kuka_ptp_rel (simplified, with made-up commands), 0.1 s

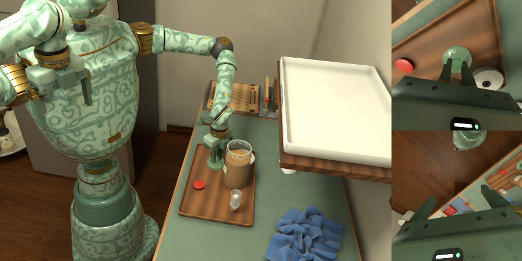R joints 139 54 -93 113 -106 140 -169, 331 -245 1322, 0 0 -100, 0 100 0, 110. L joints 87 50 -112 104 98 -76 70, 428 257 898, 1 -1 -100, 16 99 0, 23. Torso joints 396. Base. Camera 959 -556 1761, -49 63 -60, 77 64 4

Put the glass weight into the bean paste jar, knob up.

L: PTP_REL {A1 1.27, A2 0.82, A3 0.12, A4 1.54, A5 1.05, A6 -1.25, A7 0.74}
L: GRIP(13.2)
